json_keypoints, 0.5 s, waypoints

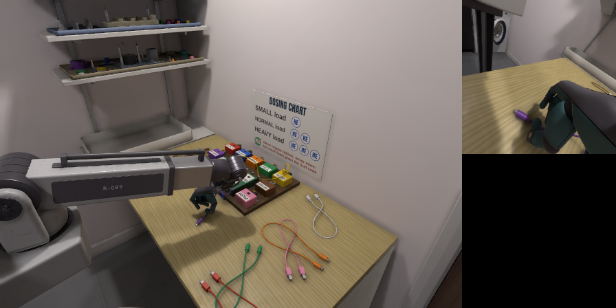R 501 -88 34, -21 -6 -98, -28 96 0, 7, tips 17 29 104, 18 67 105, 6 36 86, -8 32 78, -18 32 70. Base. Camera 76 -697 693, 60 63 -49, 71 -70 -3
{"arm": {"points": [526.4, -80.8, 150.7, 505.0, -100.6, 33.5, 497.4, -74.6, 33.7], "thumb": [17.1, 29.4, 103.9], "index": [17.8, 67.0, 105.3], "middle": [6.1, 36.1, 86.5], "ring": [-8.2, 31.5, 77.7], "little": [-18.4, 32.5, 70.4]}, "base": [0.0, 0.0, 0.000]}

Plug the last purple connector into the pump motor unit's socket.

{"arm": {"points": [502.2, -89.2, 116.8, 481.0, -108.8, -0.4, 473.7, -83.3, -0.4], "thumb": [17.1, 29.5, 103.9], "index": [18.0, 67.2, 105.0], "middle": [6.2, 36.3, 86.4], "ring": [-8.2, 31.4, 77.3], "little": [-18.2, 32.7, 70.9]}, "base": [0.0, -0.1, 0.000]}
